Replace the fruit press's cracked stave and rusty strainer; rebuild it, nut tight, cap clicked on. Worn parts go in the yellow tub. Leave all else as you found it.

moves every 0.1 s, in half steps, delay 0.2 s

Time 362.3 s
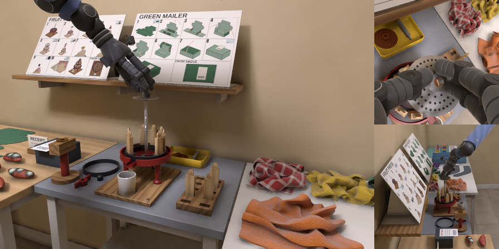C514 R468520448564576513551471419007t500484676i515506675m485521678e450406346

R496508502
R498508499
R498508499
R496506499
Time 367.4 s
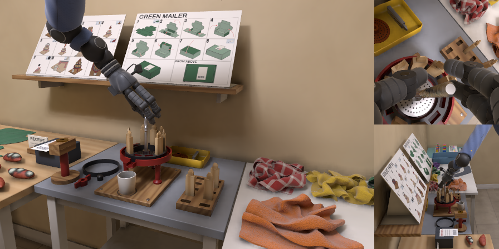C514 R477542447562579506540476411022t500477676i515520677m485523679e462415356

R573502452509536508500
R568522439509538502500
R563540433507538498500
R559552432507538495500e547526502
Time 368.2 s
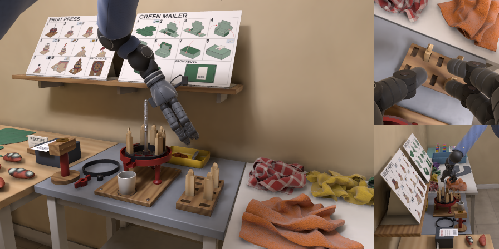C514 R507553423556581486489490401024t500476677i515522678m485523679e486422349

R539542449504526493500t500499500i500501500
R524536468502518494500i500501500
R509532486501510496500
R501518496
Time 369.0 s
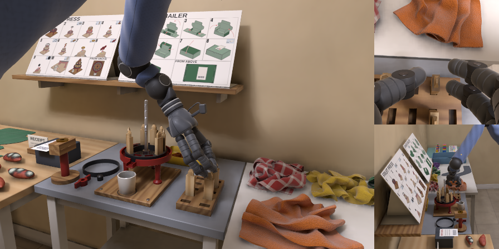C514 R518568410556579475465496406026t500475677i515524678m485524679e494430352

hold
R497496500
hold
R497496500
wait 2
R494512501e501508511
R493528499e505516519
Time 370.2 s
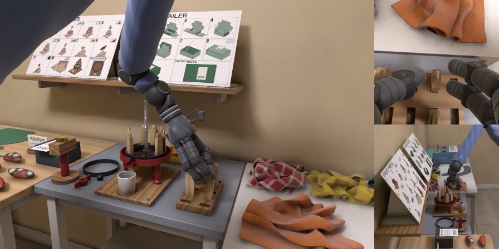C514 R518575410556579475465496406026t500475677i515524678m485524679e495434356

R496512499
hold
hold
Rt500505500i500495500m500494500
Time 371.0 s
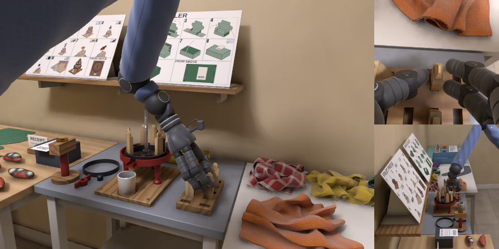C514 R518579410556579476465496406017t500480677i515519678m485518679e497436358

Rt500505500i500495500m500494500
Rt500501500i500495500m500498500
Rt500505497i500496498m500497498
Rt500511495i500493496m500493496
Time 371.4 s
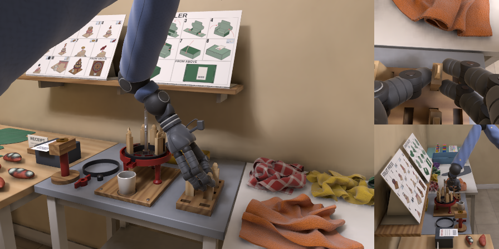C514 R518579410556579476465496406009t500483677i515515679m485514679e497436358

Rt500516493i500490495m500489495
Rt500514494
hold
hold
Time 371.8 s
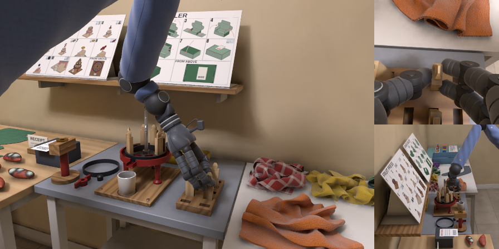C514 R518579410556579476465496406007t500485676i515514678m485514678e497436358

R497478500
R497456503500498500500
R493444512503492500500e485470475
R485444524503486500500e479468475
R470444537504480501500e474470481
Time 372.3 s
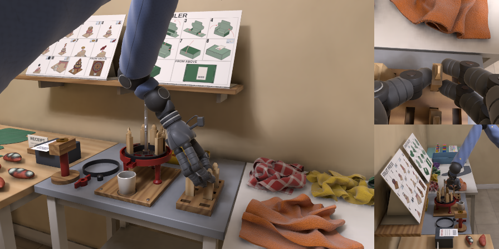C514 R517574411557579476466496406007t500485676i515514678m485514678e495432354

R452446543504476501500
R431450537503472503500
R413454524502470501500
R401454520500470500500e455464489
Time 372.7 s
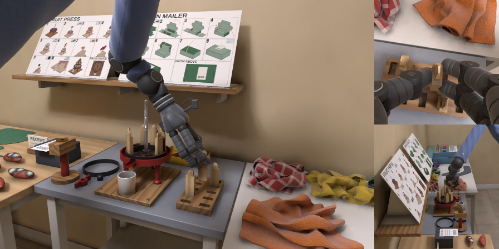C514 R510563418559580488481499402007t500485676i515514678m485514678e488425350

R397454519500468500500e450462488
R397460519500468500500e452466489
R401468517498468499500e454474493
R414472525497472497500e455482504
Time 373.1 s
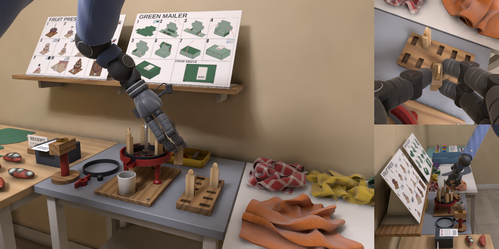C514 R490554423560580502504499400007t500485676i515514678m485514678e477416347

R433474538497476497500e463488511
R453482542497482500500e475496515
R469496534497488500500
R485512519
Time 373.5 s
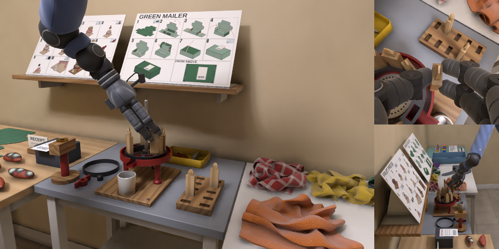C514 R474548429561579512523497403007t500485676i515514678m485514678e468413349

R495524506500496500500
R497518500
hold
R496498499
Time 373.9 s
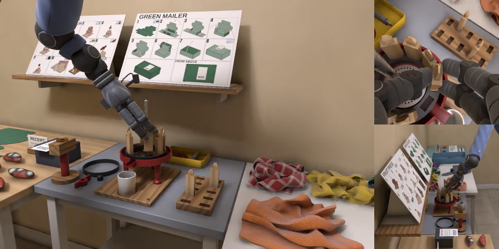C514 R471552433560579514527496404007t500485676i515514678m485514678e468415353

hold
hold
R500502500
R501506498497498500500
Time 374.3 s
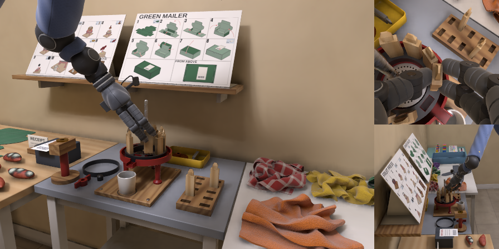C514 R471552433560579514527496404007t500485676i515514678m485514678e468415353

R498508499
R497508500500498500500
R496508499
R498508499
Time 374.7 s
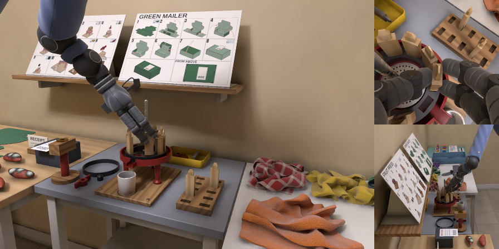C514 R471554433559579514529495404007t500485676i515514678m485514678e469416354

R497508500
R497510500
R497510500
R498508499
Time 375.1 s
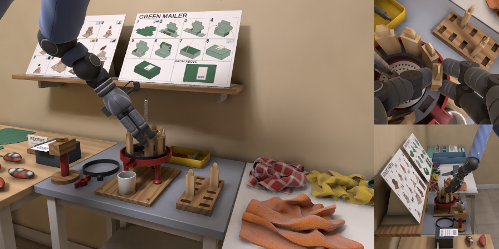C514 R472556433559579514529495404007t500485676i515514678m485514678e469417355

R498508499
R496508499t500510496i500493497m500492497
Rt500503499i500497499m500497499
R497500500t500499500i500501500m500501500
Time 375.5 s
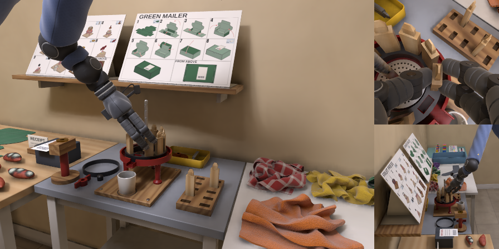C514 R472559433559579514529495404007t500485676i515514678m485514678e470418357

Rt500498500i500502500m500502500
Rt500497500i500503500m500503500
Rt500496500i500504500m500504500
Rt500493500i500506500m500507500
hold
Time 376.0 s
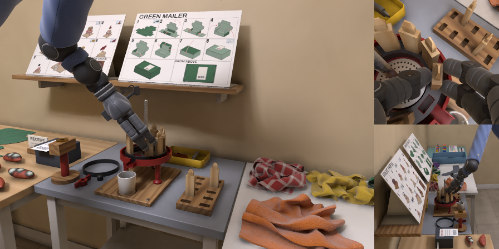C514 R472559433559579514529495404013t500482676i515517678m485517678e470419357

Ri500504500
Rm500502500
hold
hold
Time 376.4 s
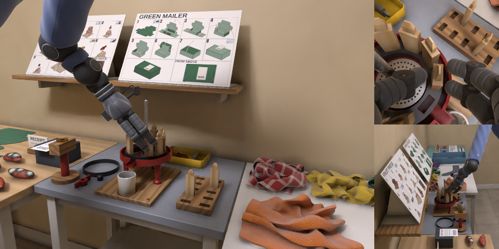C514 R472559433559579514529496404025t500475676i515523678m485523678e470419357

R497476500e495490488
R498454499e492480472
R497444497500500503500
R498450496502502507500
R505462488506504515500
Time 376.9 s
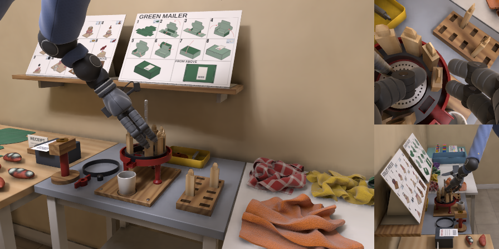C514 R472553433559579514529496404026t500475676i515523678m485523678e469415351

R513474477508506525500
R524484468509510533500
R530492463509512536500
R534502468508512538500e617540407
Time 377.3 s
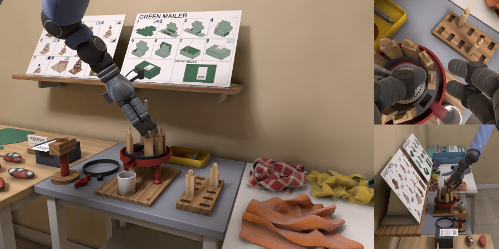C514 R473547429549586516526503403026t500475676i515523678m485523678e485415336

R535512477505512538500e614552415
R538518485505512538500e611562425
R541522487502514538500e607570430
R543522486502514538500e600574432
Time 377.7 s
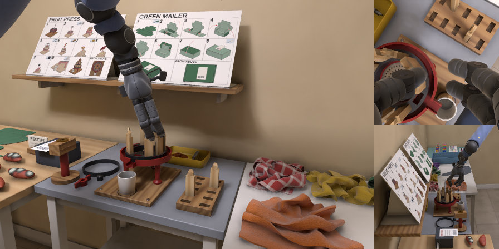C514 R480548424526595517515514402026t500475676i515523678m485523678e508424319

R541522485502514538500e593578431
R539520481502514538500e591588433
R536520481500514538500e595608438
R535520482498514537500e584606445
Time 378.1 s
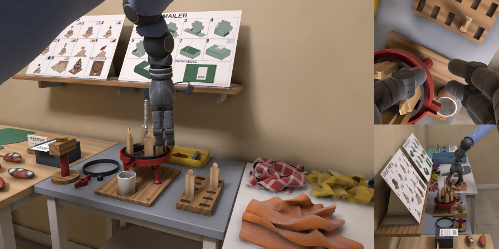C514 R489553421500599517500517401026t500475676i515523678m485523678e527440305

R535520485497514539500e565592450
R534520487497512539500
R536522488495512537500
R539522488495512537500
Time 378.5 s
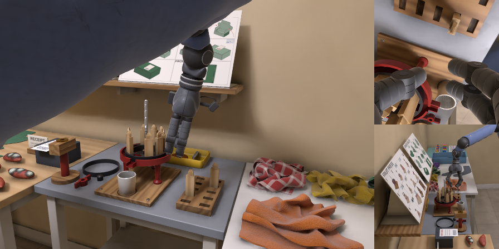C514 R497558417475595517486513402026t500475676i515523678m485523678e541459294

R538522485495514537500
R533520485494512536500
R525520489492510532500
R511522496495506522500
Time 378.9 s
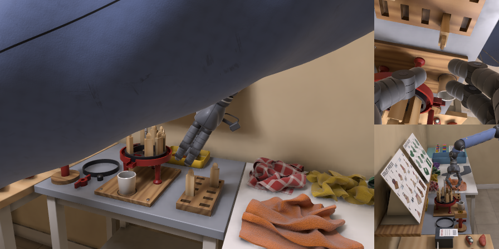C514 R505563415452586516474504403026t500475676i515523678m485523678e549473287

R501524498497504513500
R498514499
hold
hold
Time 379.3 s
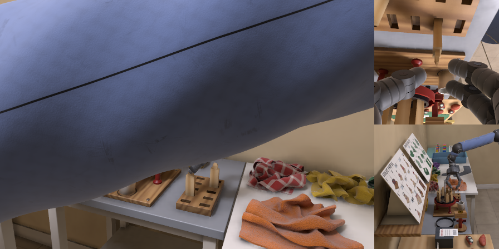C514 R507568414440579515471496405026t500475676i515523678m485523678e552480287

hold
R499512502e503502500
R500528500500502500500e505510504
R500538500
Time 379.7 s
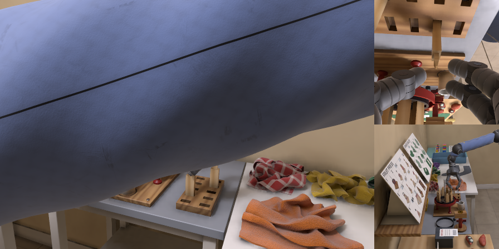C514 R507569414440579515470496405026t500475676i515523678m485523678e552480287

R498540499
R496534499
R497524500
R498512499
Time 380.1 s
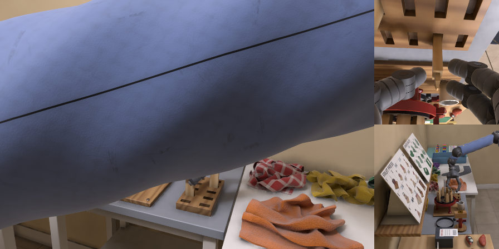C514 R507577414440579516470496405026t500475676i515523678m485523678e553484288

hold
hold
R497496500t500503500i500497500m500496500
Rt500504500i500496500
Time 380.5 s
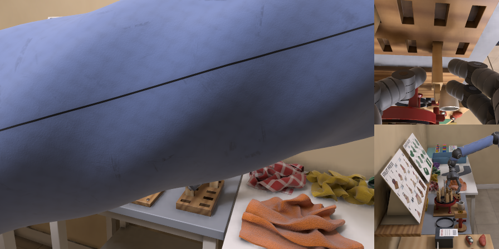C514 R507579414440579516470496405026t500475676i515523678m485523678e553485288

Rt500504500i500496500m500496500
Rt500504500i500496500m500495500
Rt500504500i500496500
Rt500504500i500496500m500495500
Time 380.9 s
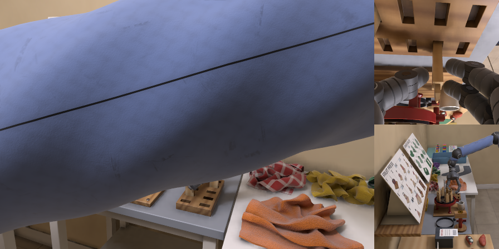C514 R507579414440579516470496405017t500480676i515519678m485519678e553485288

Rt500504500i500496500m500495500
Rt500504500i500496500m500495500
Rt500499500i500501500m500499500
Rt500505498i500497498m500496498
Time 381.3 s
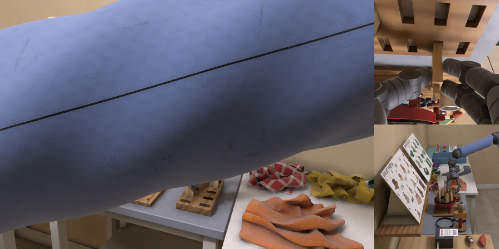C514 R507579414440579516470496405009t500483677i515516678m485514678e553484288

Rt500511496i500492497m500492497
Rt500515494i500489496m500490496
Rm500490496
Ri500489496m500489495
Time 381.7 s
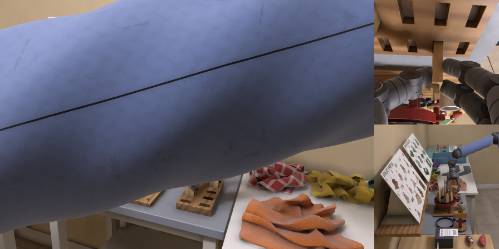C514 R507579414440579516470496405007t500485676i515515677m485514678e553485288

hold
hold
R497478500
R494458501
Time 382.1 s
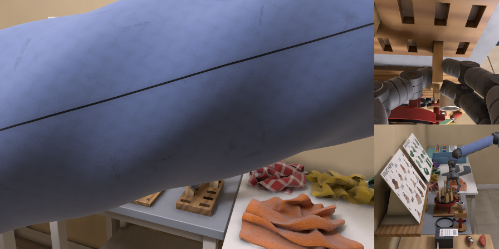C514 R507579414440579516470496405007t500485676i515515677m485513678e553485288

R485450503
R471456507
R449454515e494484508
R429450520502498501500e493482512
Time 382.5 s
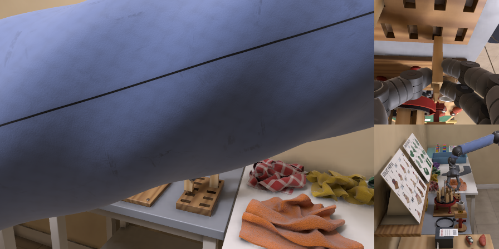C514 R505571414440579516469496405007t500485676i515515677m485513678e552482287

R415442521e494486516
R411436523504498501500e494486516
R411436523e494484516
R413438524e493482521
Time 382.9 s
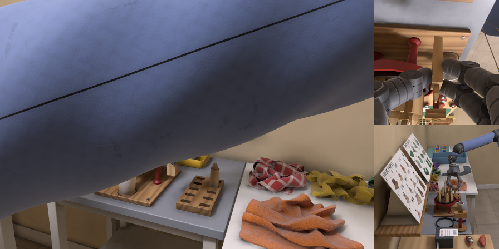C514 R489559419440578516470497404007t500485676i515515677m485513678e551477291

R420444522502500504500
R429454520
R443470531500500503500
R454484543497500500500
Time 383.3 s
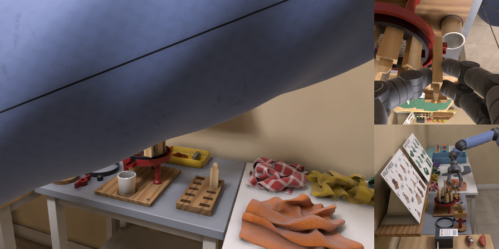C514 R472548423439578517471498404007t500485676i515515677m485513678e549474296

R466502547496500499500
R477512541e491496549
R488524521
R495526506501500498500
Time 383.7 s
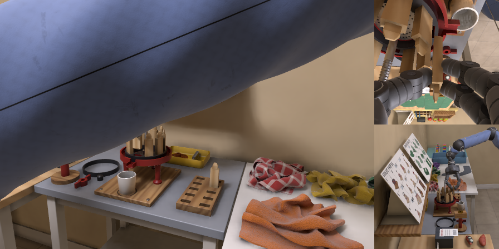C514 R465548432440578515471496404007t500485676i515515677m485513678e546471308

R500520497
R498506499
hold
hold
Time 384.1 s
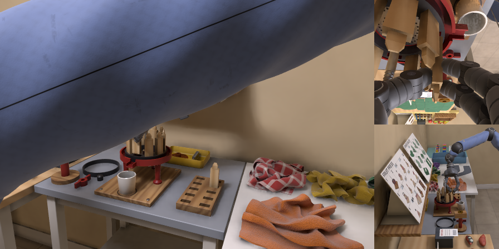C514 R465552433440579515471496404007t500485676i515515677m485513678e546473309

R497498500
R499500502501496498500
R499504502
R499506502501498498500
R498508499
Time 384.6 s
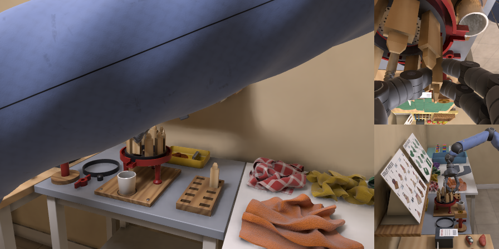C514 R465553433440579515473497404007t500485676i515515677m485513678e546472310

R498508499
R497508500
R497508500
R496508499
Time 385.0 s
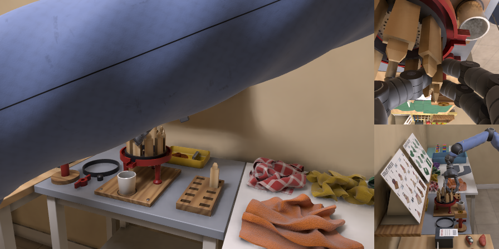C514 R465555433440579515473498404007t500485676i515515677m485513678e547473311

R496508499
R497508500
R498508499
R497506500t500507497i500495498m500495498
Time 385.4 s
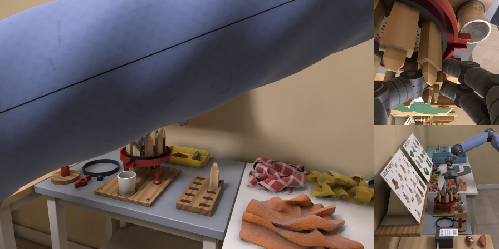C514 R465557433441579515473498404007t500485676i515515677m485513678e547474311

Rt500501500i500499500m500500501
Rt500498500i500501500m500501500
Rt500497500i500503500m500502500
Rt500496499i500504499m500504499
